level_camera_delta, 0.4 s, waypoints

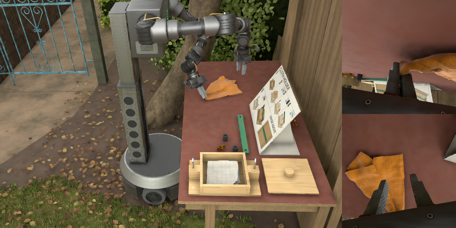R 359 1004 1762, 0 100 7, 43 6 -90, 40. L 140 1138 1707, 42 71 -57, 81 0 59, 2. Base. Camera 1968, -3 59 80, 100 5 0

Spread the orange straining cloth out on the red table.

R506517519493519501500 L500500500500500500498 B500500500
